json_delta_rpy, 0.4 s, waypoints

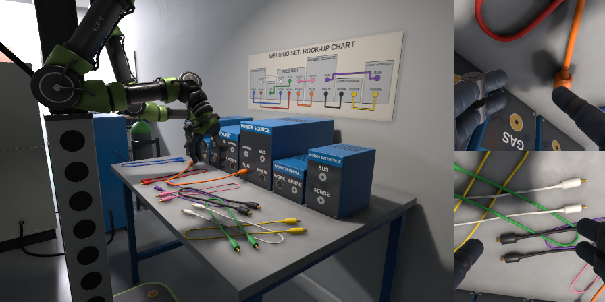R 234 -289 1010, 6 2 -100, -30 95 0, 84, tips 0 -51 146, 12 50 147, -12 50 147. L 488 274 890, 23 17 -96, -69 73 -3, 40, tips 0 29 145, 12 -28 147, -12 -28 147. Base. Camera -185 -999 1230, 55 80 -22, 82 -57 0

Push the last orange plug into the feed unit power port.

{"right": {"grip": 0.67, "thumb": {"thumb_x": 0.0, "thumb_y": 0.3, "thumb_z": 0.0}, "index": {"index_x": 0.0, "index_y": 1.0, "index_z": 0.0}, "middle": {"middle_x": 0.0, "middle_y": 1.0, "middle_z": 0.0}}, "left": {"position": {"x": -7.6, "y": 61.0, "z": -16.0}, "rotation": {"roll": -0.2, "pitch": 0.1, "yaw": 6.5}, "thumb": {"thumb_x": 0.0, "thumb_y": 0.2, "thumb_z": -0.1}, "index": {"index_x": 0.0, "index_y": -0.3, "index_z": 0.1}, "middle": {"middle_x": 0.0, "middle_y": -0.1, "middle_z": 0.0}}}
